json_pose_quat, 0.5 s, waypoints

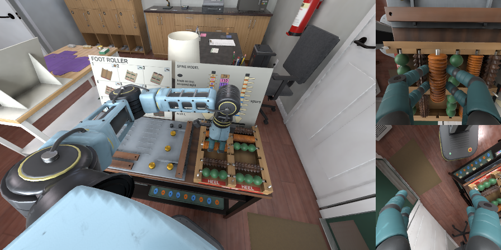R 316 -302 263, 0 0 -100, 16 99 0, 112, tips 19 -66 131, 19 66 131, -19 66 131, -19 -66 131. L 421 112 96, -1 1 -100, 91 41 -1, 28, tips 19 21 131, 19 -23 131, -19 -23 131, -19 21 131. Base. Head 33 49. Camera 119 41 550, 55 36 -75, 55 -84 0
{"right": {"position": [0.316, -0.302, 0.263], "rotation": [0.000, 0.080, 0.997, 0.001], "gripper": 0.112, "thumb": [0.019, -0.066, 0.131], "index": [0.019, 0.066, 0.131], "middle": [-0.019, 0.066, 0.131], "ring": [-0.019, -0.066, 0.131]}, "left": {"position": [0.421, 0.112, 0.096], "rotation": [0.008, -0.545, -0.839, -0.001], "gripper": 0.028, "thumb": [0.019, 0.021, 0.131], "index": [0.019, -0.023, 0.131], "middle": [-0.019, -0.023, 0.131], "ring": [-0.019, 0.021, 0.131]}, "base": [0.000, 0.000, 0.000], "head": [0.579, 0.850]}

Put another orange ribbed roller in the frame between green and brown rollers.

{"left": {"position": [0.425, 0.103, 0.083], "rotation": [0.003, -0.545, -0.838, 0.000], "gripper": 0.013, "thumb": [0.019, 0.010, 0.127], "index": [0.019, -0.006, 0.125], "middle": [-0.019, -0.006, 0.125], "ring": [-0.019, 0.006, 0.125]}}
